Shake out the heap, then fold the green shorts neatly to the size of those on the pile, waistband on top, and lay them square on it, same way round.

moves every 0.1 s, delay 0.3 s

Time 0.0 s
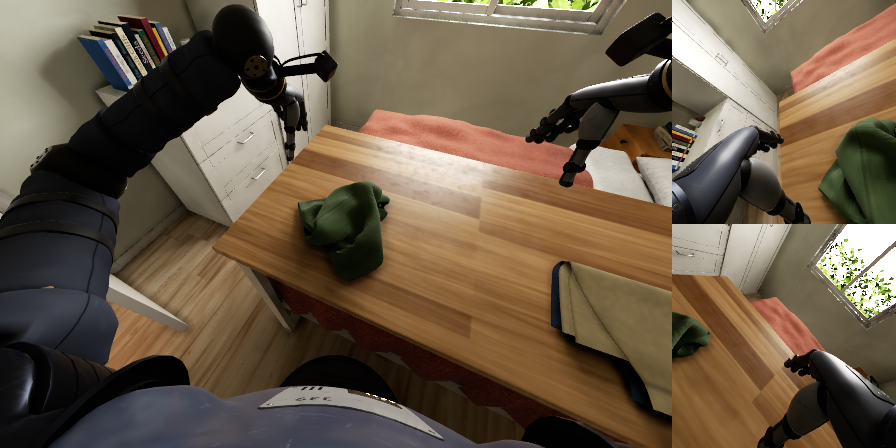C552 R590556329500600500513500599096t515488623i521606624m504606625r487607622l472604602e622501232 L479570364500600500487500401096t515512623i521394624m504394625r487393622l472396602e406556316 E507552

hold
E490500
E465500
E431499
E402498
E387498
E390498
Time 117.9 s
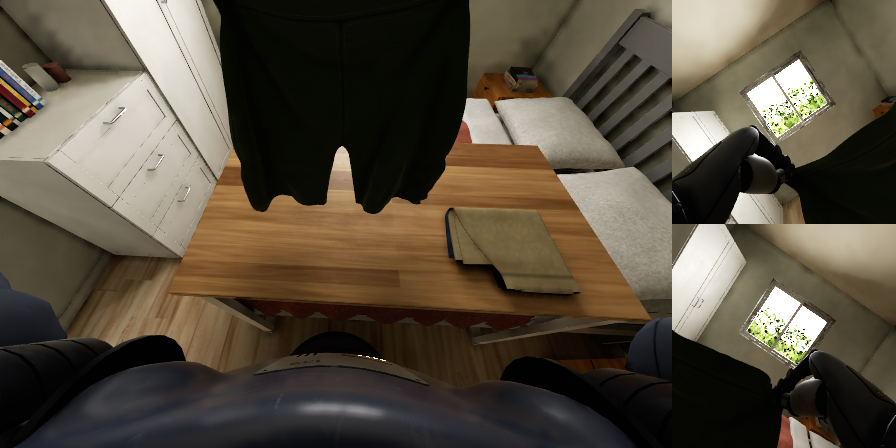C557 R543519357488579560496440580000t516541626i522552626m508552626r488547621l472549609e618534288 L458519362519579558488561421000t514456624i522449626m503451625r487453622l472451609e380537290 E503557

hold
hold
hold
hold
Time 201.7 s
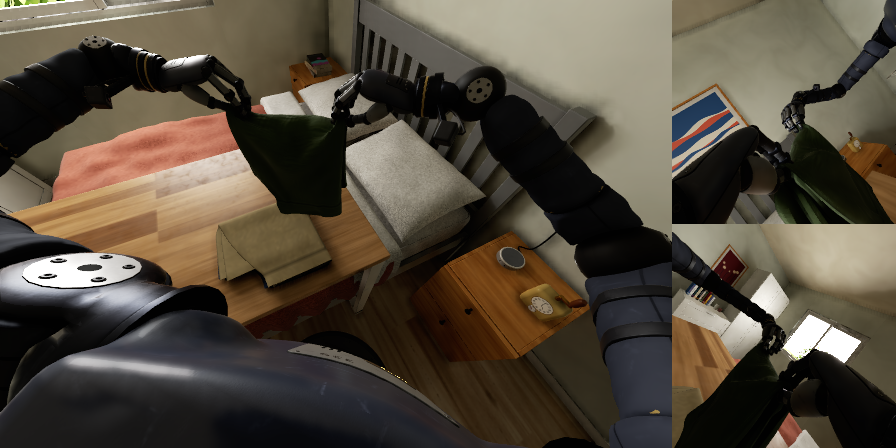C558 R504566351440577522428436527000t515549623i523562626m504561627r489549619l473555609e602573281 L452566359565576500424565499000t512455623i523445627m504441626r488451622l473449609e374550290 E520557

B500500577
B500500575
B500500572
B500500568
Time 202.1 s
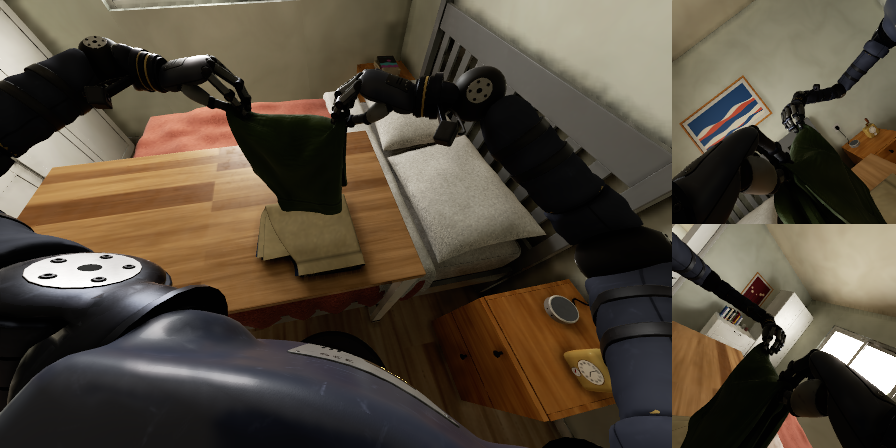C558 R504566351440577522428436527000t515549623i523562626m504561627r489549619l473555609e602573281 L452566359565576500424565499000t512455623i523445627m504441626r488451622l473449609e374550290 E520557

B500500563
B500500558
B500500554
B500500549
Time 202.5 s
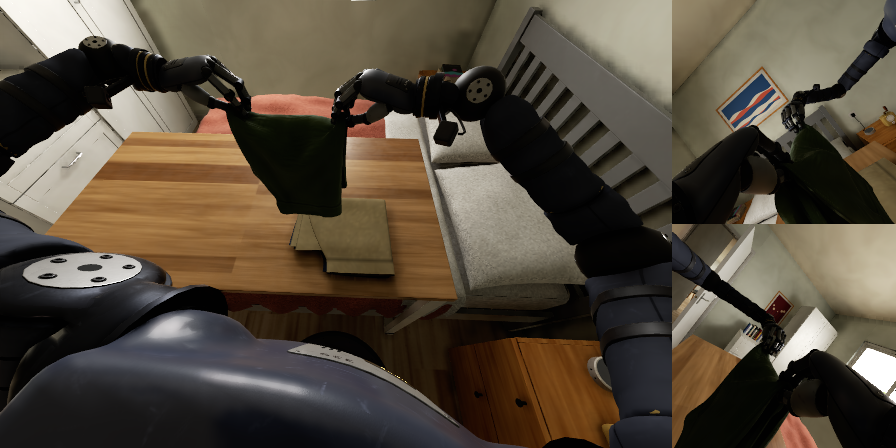C557 R504566351440577522428436527000t516549623i523562626m504561627r489549619l473555609e602573282 L452566359565576500424565499000t512455623i523445627m504441626r488451622l473449609e374550290 E520557

B500500543
B500500537
R502499499 B500500531
L502500500 B500500525
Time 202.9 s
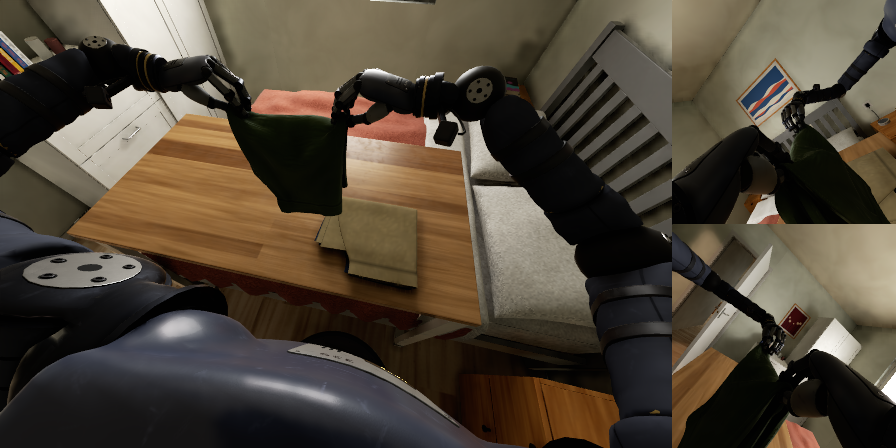C557 R504566351440577522428436527000t516549623i523562626m504561627r489549619l473555609e602573282 L452566359565576500424565499000t512455623i523445627m504441626r488451622l473449609e374550290 E520557

B500500518
R502500500 L502499500 B500500512
hold
hold
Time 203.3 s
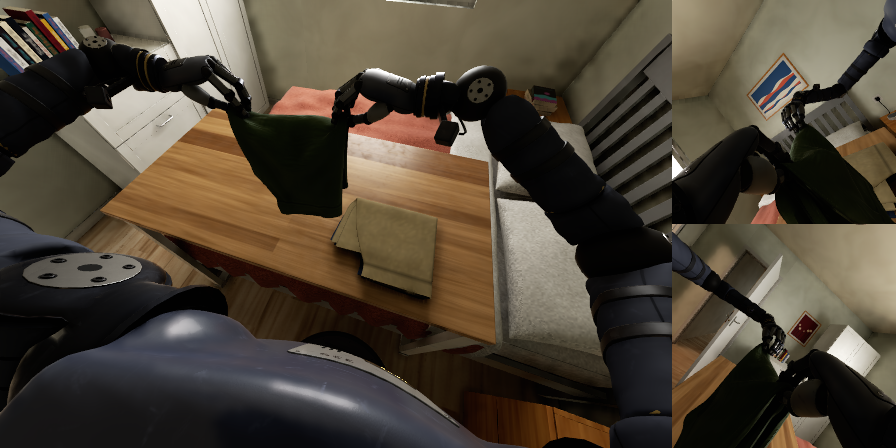C557 R505566351440577522428436527000t516549623i523562626m504561627r489549619l473555609e602573281 L452566359565576500424565499000t512455623i523445627m504441626r488451622l473449609e374550290 E520557

hold
B500500500
E487501
E463505
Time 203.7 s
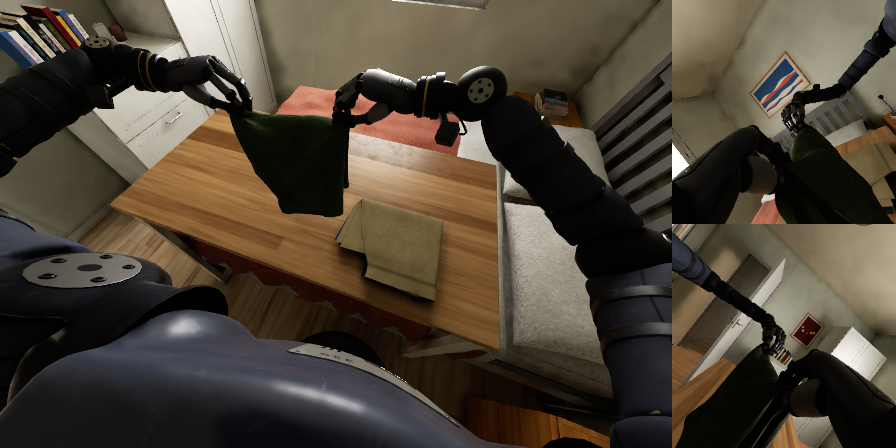C557 R505566351440577522428436527000t516549623i523562626m504561627r489549619l473555609e602573281 L453566360565576500424565500000t512455623i523445627m504441626r488451622l473449609e374550290 E520557

E436509
E425511
E436509
hold
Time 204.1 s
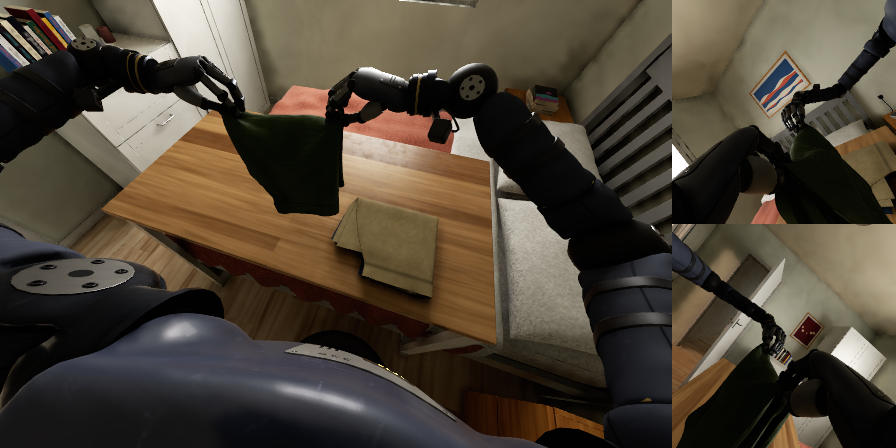C558 R499566351439577519427436523000t516549623i523562626m504561627r489549619l473555609e599573287 L446566357564576503424564496000t512455623i523445627m504441626r488451622l473449609e372550284 E517558

hold
hold
hold
hold
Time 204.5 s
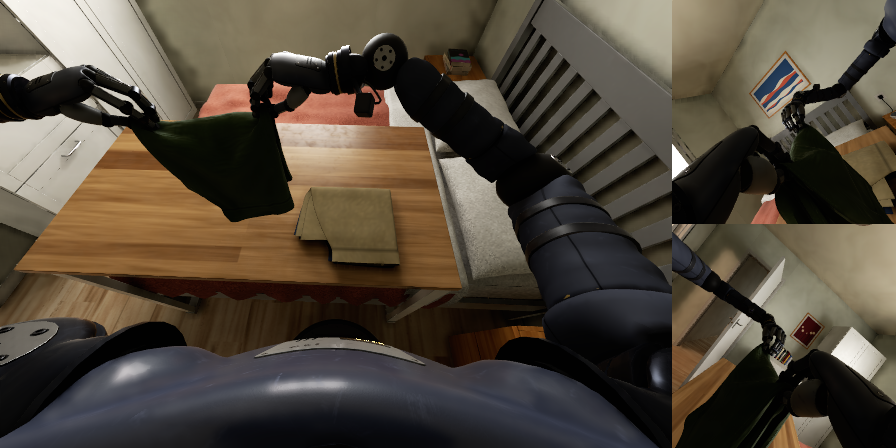C560 R466565346436577502423436502000t516549623i523562626m504561627r489549619l473555609e580572312 L414565338561576521428564475000t512455623i523445627m504441626r488451622l473449609e362550247 E501560

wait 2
R511500496 L511500498500501500500
R523500493500501499500 L522500496500503501500
R532499492500502499500 L531499495500503502500
R537499491500502499500 L535498495500503501500
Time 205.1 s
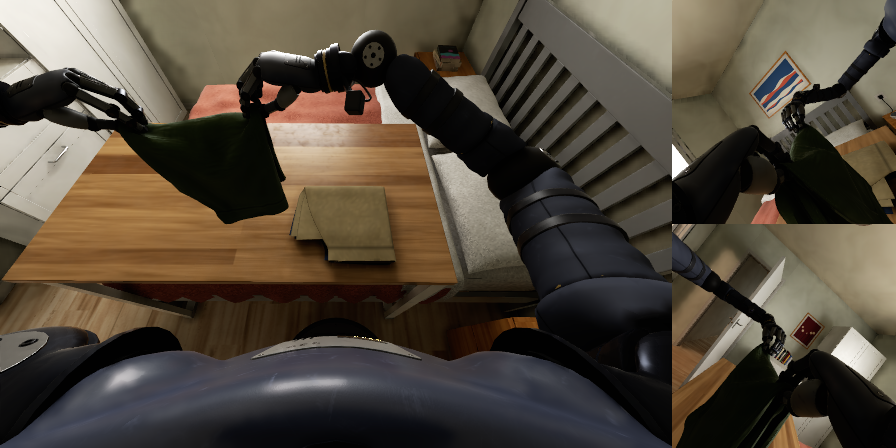C560 R464565346436577500423436501000t516549623i523562626m504561627r489549619l473555609e579572314 L412565336561576522428564473000t512455623i523445627m504441626r488451622l473449609e362550244 E500560

R539500490 L538499495500503501500
R540500490500501499500e535500481 L539500495500503501500
R543500490500501499500e536499478 L541500495500503501500
R545499490499501499500e535499476 L543499494500503501500
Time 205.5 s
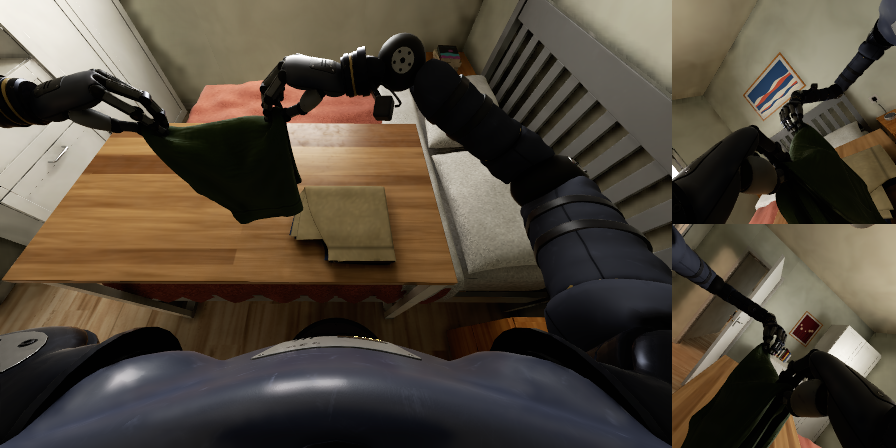C560 R476565343437578502422437503000t516549623i523562626m504561627r489549619l473555609e590573309 L424565334560577519426563476000t512455623i523445627m504441626r488451622l473449609e362551246 E500560

R546499489499501499500 L544499494500503501500
R547499488500501498500 L544499494500503501500
R545500488500501498500 L544500493500503500500
R544500488500501499500 L543500493500503500500
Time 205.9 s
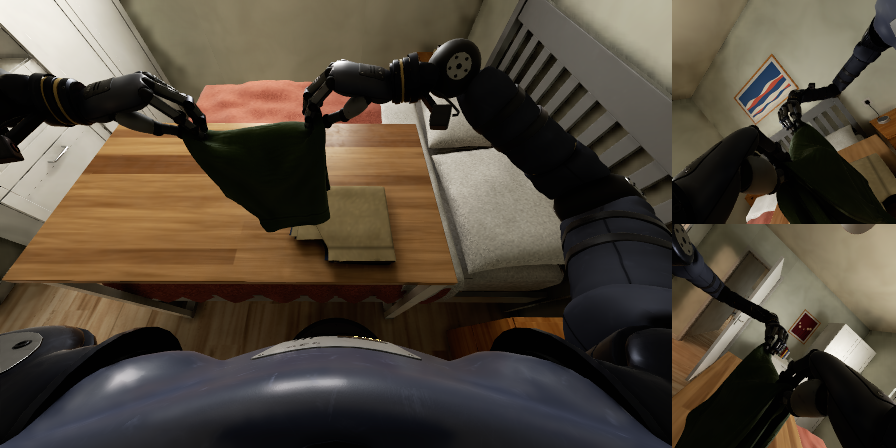C560 R495565338438578503422438504000t516549623i523562626m504561627r489549619l473555609e606573300 L442565332560579516424562480000t512455623i523445627m504441626r488451622l473449609e363557252 E500560

R542500487500501499500e528493467 L540500493500503501500e510508525
R539500487499501499500 L538500492500503501500
R536500487499501499500 L534500492500503501500
R532501486500501498500 L530500492500503501500
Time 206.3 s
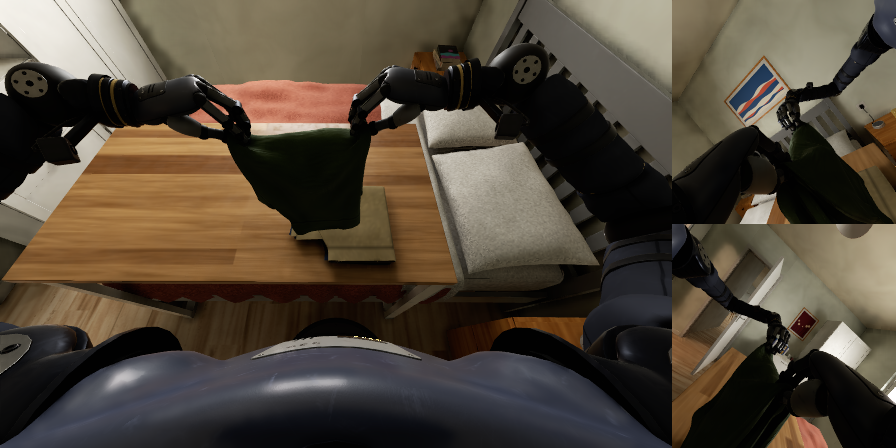C560 R515565333439579505421439506000t516549623i523562626m504561627r489549619l473555609e620573286 L461565329559579513422561483000t512455623i523445627m504441626r488451622l473449609e367564262 E500560

R526500487500502498500 L525500492500503501500
R521500486 L521500490499503501500
R515500486500501499500 L514500490500503501500
R509501485500501499500 L508500490500503501500
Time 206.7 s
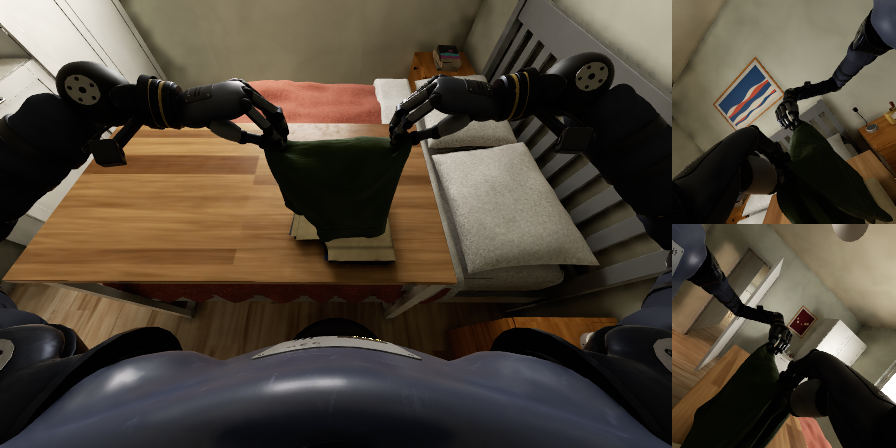C560 R531566327441580506420440508000t516549623i523562626m504561627r489549619l473555609e629569271 L477566326558581510420559487000t512455623i523445627m504441626r488451622l473449609e371567272 E500560

R504502484499500498500 L504502488
R501503482499499498500 L501503485500501501500
R500504481500499498500 L499505482500501502500
R499506479500499498500 L499506479500501502500e493493489
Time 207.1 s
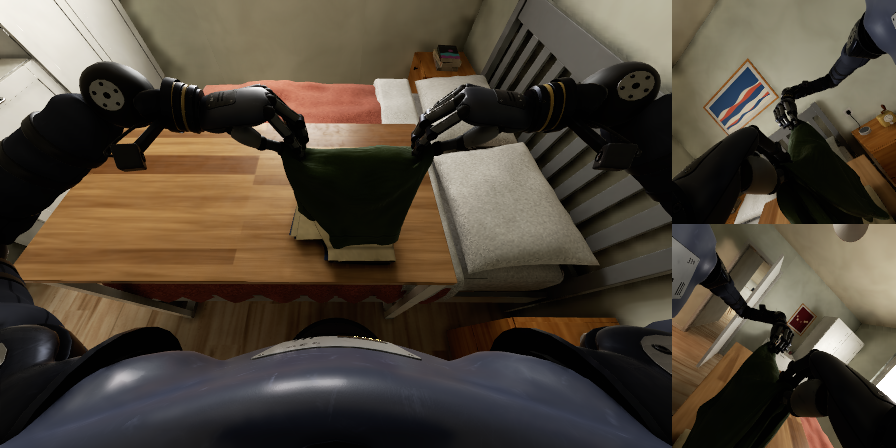C560 R538566321442581508419442510000t516549623i523562626m504561627r489549619l473555609e634565261 L484566321557582507419558491000t512455623i523445627m504441626r488451622l473449609e374568277 E500560

R499507477499498498500 L500507477500502502500
R500508477499498498500 L500508477500502502500
R500508479 L500508478500501502500
R500508480500499498500 L499507479499501502500
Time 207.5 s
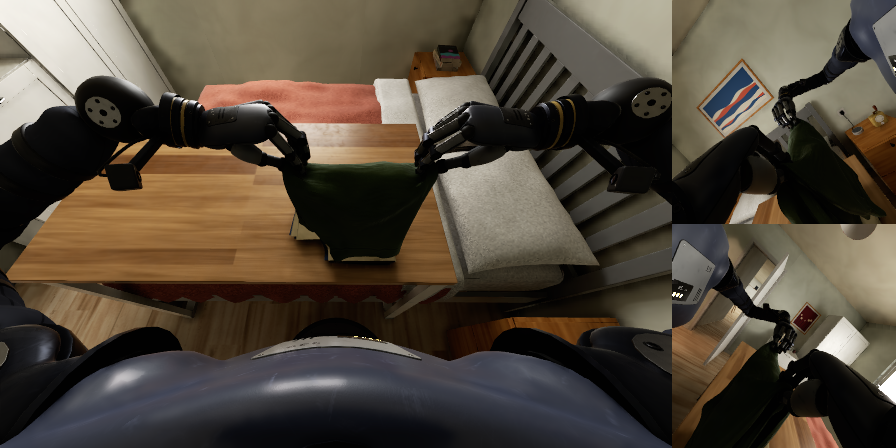C560 R538568313444583506418444509000t516549623i523562626m504561627r489549619l473555609e637560254 L484568314556583506418556492000t512455623i523445627m504441626r488451622l473449609e372566274 E500560

R500506482500498498500 L499507481499502502500
R500505486500498498500 L500505485
R500503492 L500503492500501501500
L500501498
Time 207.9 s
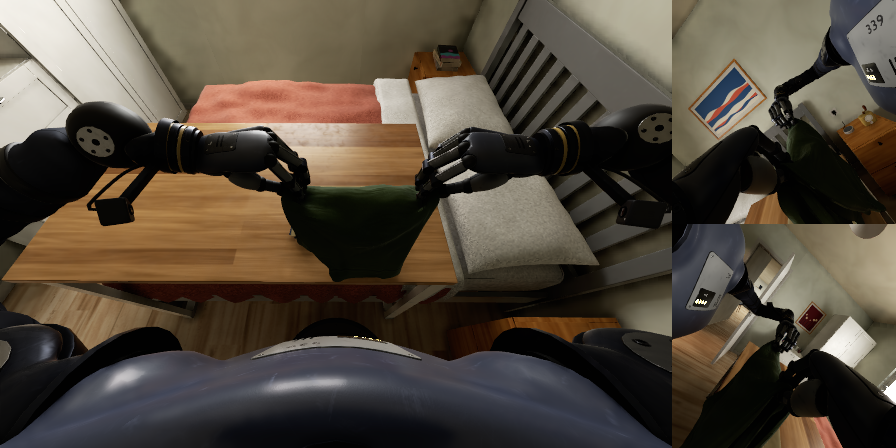C560 R538572304447584505416446508000t516549623i523562626m504561627r489549619l473555609e639553246 L484572304553585504416553493000t512455623i523445627m504441626r488451622l473449609e369564269 E500560

hold
hold
hold
hold
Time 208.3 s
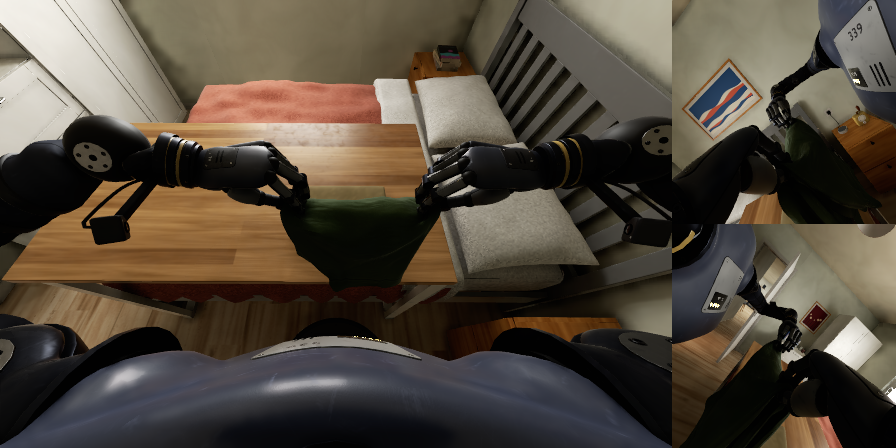C560 R538574300448585504415448506000t516549623i523562626m504561627r489549619l473555609e639549243 L484574300552585503415552495000t512455623i523445627m504441626r488451622l473449609e368564267 E500560

hold
hold
hold
hold
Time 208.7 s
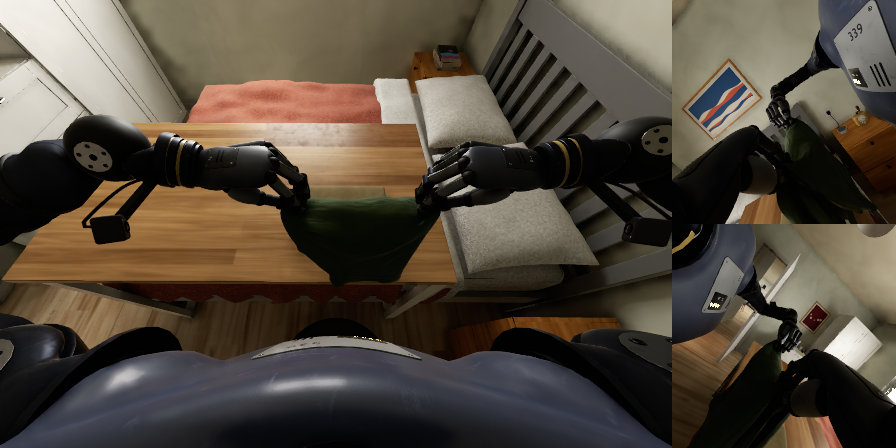C560 R538574300448585504415448506000t516549623i523562626m504561627r489549619l473555609e639549243 L484574300552585503415552495000t512455623i523445627m504441626r488451622l473449609e368564267 E500560

hold
hold
hold
hold
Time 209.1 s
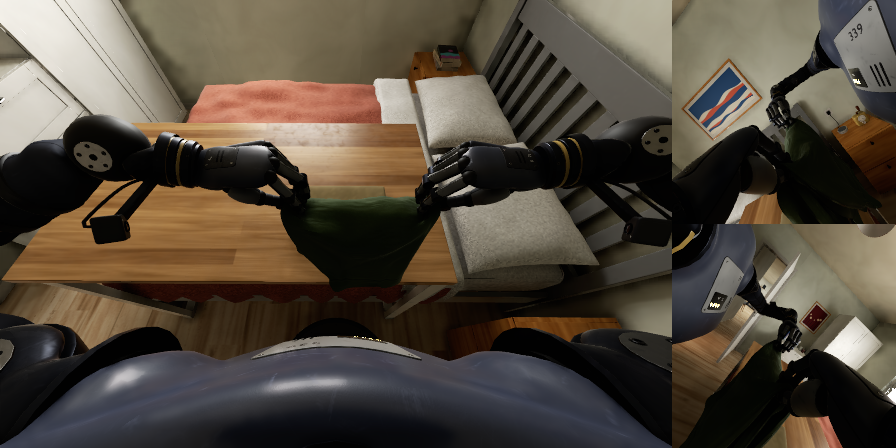C560 R538574300448585504415448506000t516549623i523562626m504561627r489549619l473555609e639549243 L484574300552585503415552495000t512455623i523445627m504441626r488451622l473449609e368564267 E500560

hold
hold
hold
hold
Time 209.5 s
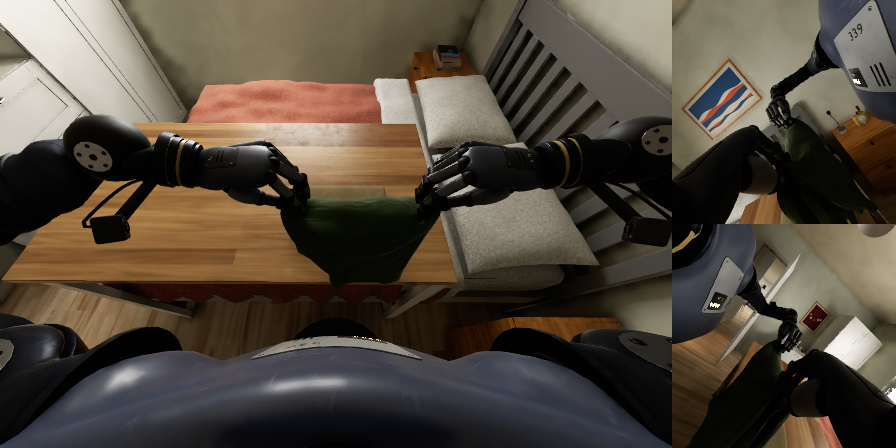C560 R538574300448585504415448506000t516549623i523562626m504561627r489549619l473555609e639549243 L484574300552585503415552495000t512455623i523445627m504441626r488451622l473449609e368564267 E500560

hold
hold
hold
hold
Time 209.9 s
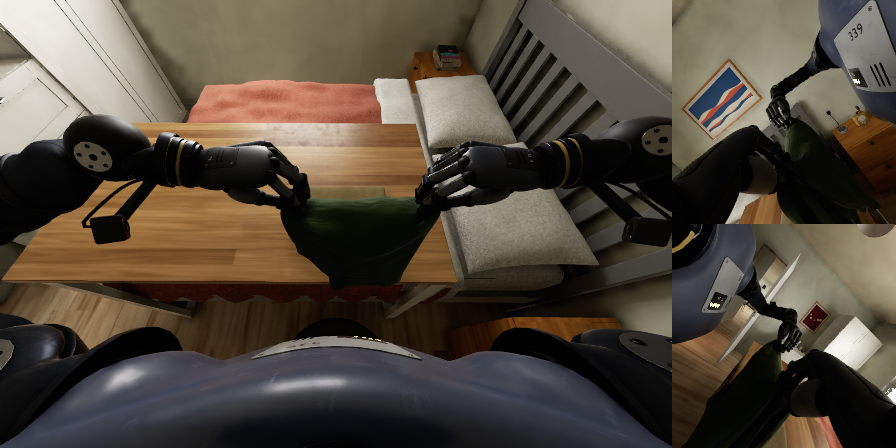C560 R538574300448585504415448506000t516549623i523562626m504561627r489549619l473555609e639549243 L484574300552585503415552495000t512455623i523445627m504441626r488451622l473449609e368564267 E500560

hold
hold
hold
hold
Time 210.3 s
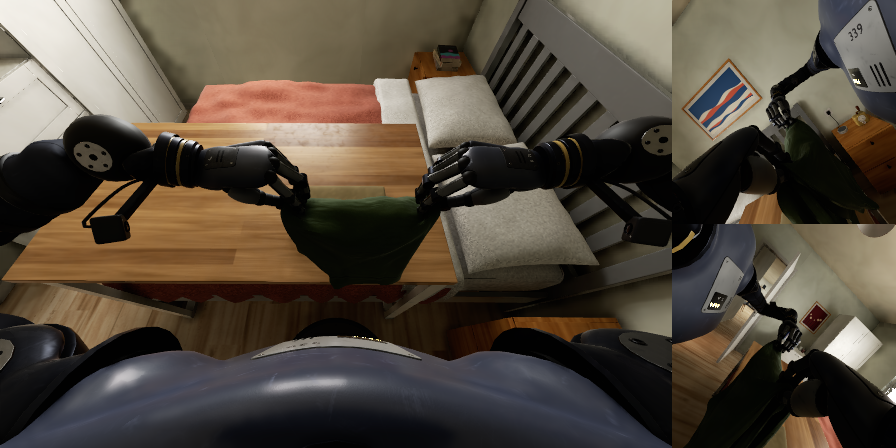C560 R538574300448585504415448506000t516549623i523562626m504561627r489549619l473555609e639549243 L484574300552585503415552495000t512455623i523445627m504441626r488451622l473449609e368564267 E500560

R500506502 L500506502
R500513505500500501500 L500513505500500499500
R501518507 L499518507
R501520508 L499520508
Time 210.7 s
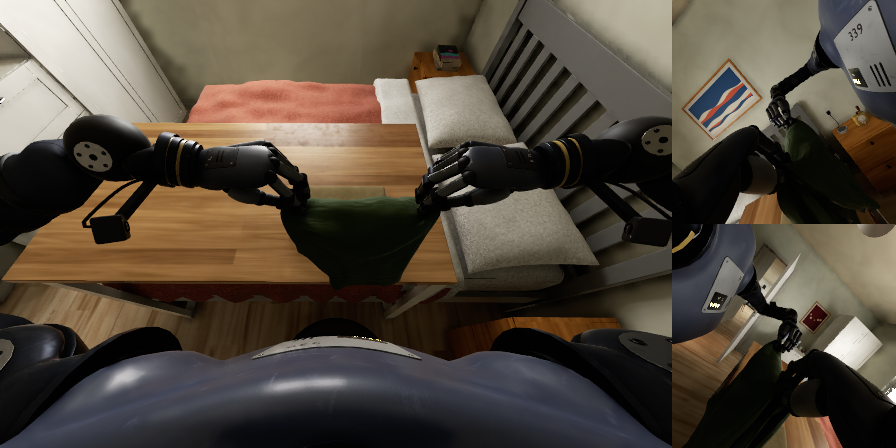C560 R538574300448585504415448506000t516549623i523562626m504561627r489549619l473555609e639549243 L484574300552585503415552495000t512455623i523445627m504441626r488451622l473449609e368564267 E500560

R500520508500500501500 L500520508
R500520509 L500519508500500499500
R501519510 L500519510501499498500
R501519511500501501500 L499519511e502506500
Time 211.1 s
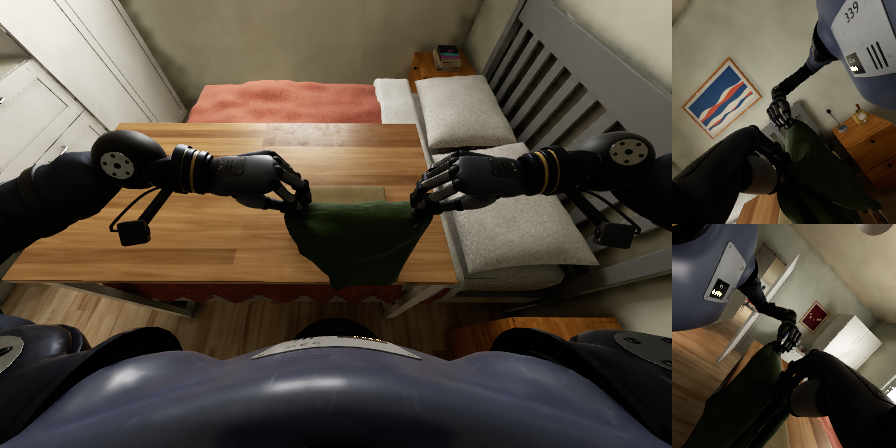C560 R538581302447585504416447507000t516549623i523562626m504561627r489549619l473555609e639553245 L484581303553585503415553495000t512455623i523445627m504441626r488451622l473449609e369567266 E500560

R500519512e497510509 L499519513500499499500
R500519514501501501500e497513508 L500519514500499499500
R501517515501501501500e496516508 L500519514500499499500
R501518515500501501500e495517509 L499518515500499499500
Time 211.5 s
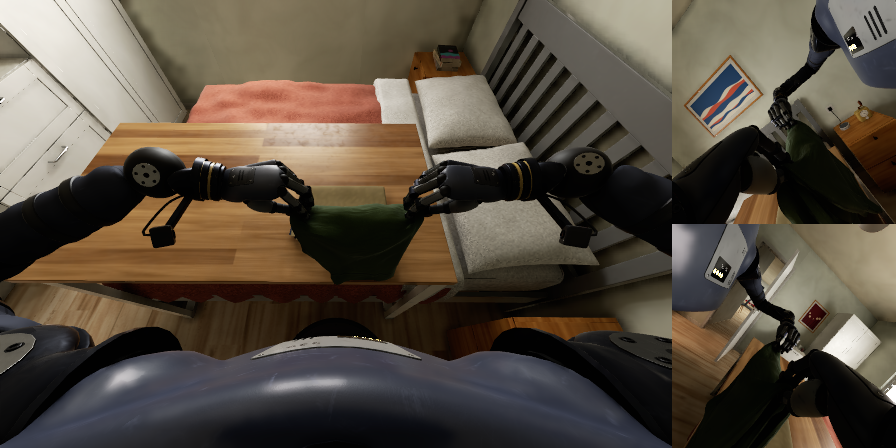C560 R539590307445584504417445507000t516549623i523562626m504561627r489549619l473555609e638560248 L484590307555584504416555494000t512455623i523445627m504441626r488451622l473449609e370571266 E500560

R500517515498501501500 L499516515498499499500
R500517515496501501500 L500516515497499499500
R500516516496501501500 L500516516496498499500
R501516516496502501500 L500517517496498499500
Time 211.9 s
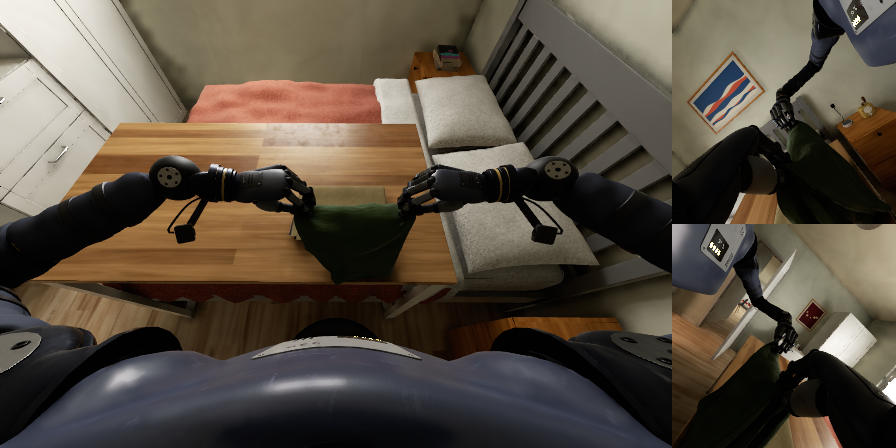C560 R539598313444583505418444508000t516549623i523562626m504561627r489549619l473555609e636566252 L484598314556583505418556493000t512455623i523445627m504441626r488451622l473449609e372576268 E500560

R501516516496502500500 L500516517496499499500
R500515517496502500500 L499515516496499500500
R500514517496501501500 L499515517496498500500
R501515517496501501500 L500515517496498499500
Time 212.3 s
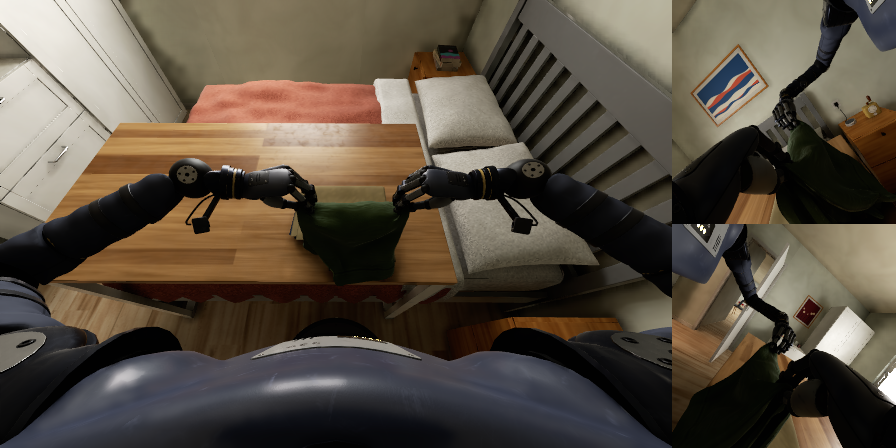C560 R539606320442582501419443513000t516549623i523562626m504561627r489549619l473555609e633574257 L484606321558582501419557488000t512455623i523445627m504441626r488451622l473449609e376582270 E500560

R501515517496502501500 L500515517496499499500
R500514517496502501500 L500514517496499499500
R500514517496502500500 L500513517496498499500
R500513517496501500500 L500513517496498500500
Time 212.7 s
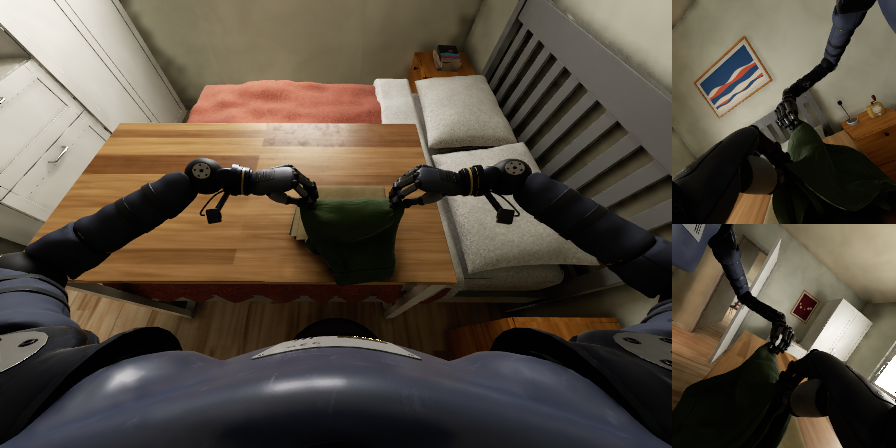C560 R539612328441581497420443518000t516549623i523562626m504561627r489549619l473555609e629581262 L484612328559581497420557483000t512455623i523445627m504441626r488451622l473449609e380587273 E500560

R500513518496501501500e490507514 L499513518496498500500e510504511
R501513519496502501500 L499513519495498500500
R501513520495502500500 L500514519495499500500
R500514519495501500500 L500513520495499500500
